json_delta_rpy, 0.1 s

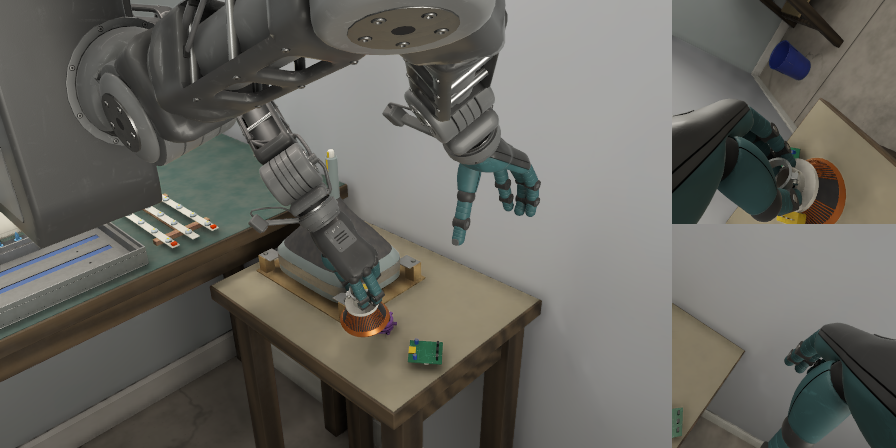R 398 -363 295, 0 0 -100, 100 0 0, 96, tips 15 -12 123, 21 106 124, 4 106 125, -13 107 122. L 339 -173 116, 35 7 -93, 9 99 11, 20, tips 15 -28 124, 23 -63 124, 5 -64 125, -10 -43 56. Base. Camera -241 -804 714, 57 67 -48, 74 -67 -6

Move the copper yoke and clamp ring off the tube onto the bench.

{"left": {"position": {"x": -2.2, "y": -3.0, "z": -11.3}, "rotation": {"roll": 0.0, "pitch": -0.4, "yaw": -4.1}, "grip": 0.06}}
